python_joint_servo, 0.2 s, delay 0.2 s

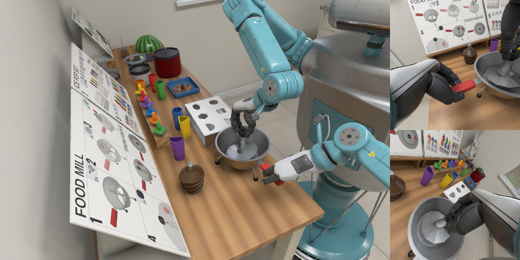R joints 147 9 -120 111 118 -96 169, 436 -124 927, 0 -1 -100, 8 -100 1, 22, tips 15 27 124, 24 64 125, 6 64 125. L joints 100 41 -90 141 41 -73 115, 443 27 875, -1 -50 -87, -100 2 0, 19, tips 15 -27 125, 24 -61 126, 6 -61 125. Torso joints 163. Base. Camera 798 333 1404, -31 -71 -63, -89 46 -8
right.servo_j([2.567, 0.153, -2.096, 1.943, 2.055, -1.677, 2.943])
right.gripper.move(0.022)
right.move_thumb(0.015, 0.027, 0.124)
right.move_index(0.024, 0.064, 0.125)
right.move_middle(0.006, 0.064, 0.125)
left.servo_j([1.742, 0.722, -1.571, 2.467, 0.713, -1.275, 2.011])
left.gripper.move(0.019)
left.move_thumb(0.015, -0.027, 0.125)
left.move_index(0.024, -0.061, 0.126)
left.move_middle(0.006, -0.061, 0.125)
torso.move(0.163)
base.move(0.000, 0.000, 0.000)

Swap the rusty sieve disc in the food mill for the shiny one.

right.servo_j([2.576, 0.179, -2.078, 2.003, 1.986, -1.655, 2.872])
right.gripper.move(0.024)
right.move_thumb(0.015, 0.026, 0.124)
right.move_index(0.024, 0.065, 0.125)
right.move_middle(0.006, 0.065, 0.125)
left.servo_j([1.742, 0.723, -1.571, 2.468, 0.714, -1.275, 2.011])
left.gripper.move(0.004)
left.move_thumb(0.017, -0.047, 0.119)
left.move_index(0.022, -0.050, 0.122)
left.move_middle(0.006, -0.052, 0.121)
